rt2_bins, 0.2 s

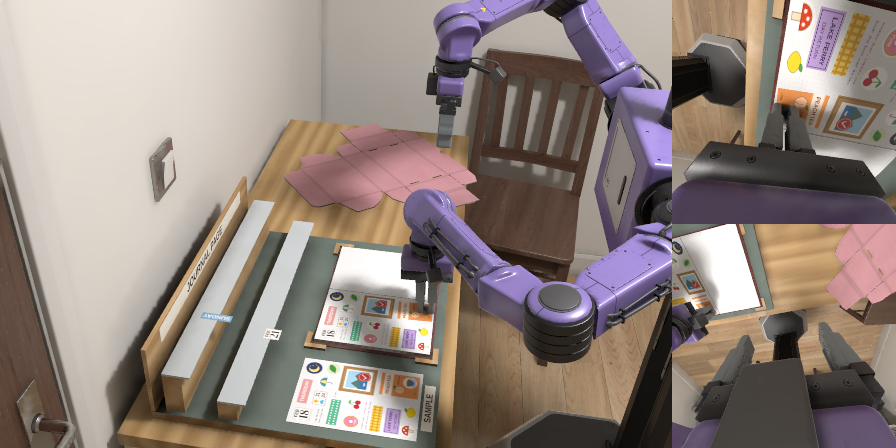R 458 -80 285, 0 0 -100, 0 -100 0, 94. L 457 180 41, -6 1 -100, 100 0 -6, 10. Base. Camera 455 1256 919, 14 -82 -55, -98 -18 2

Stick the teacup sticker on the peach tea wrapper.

0 128 128 128 128 128 128 0 128 128 131 128 128 128 228 128 128 128
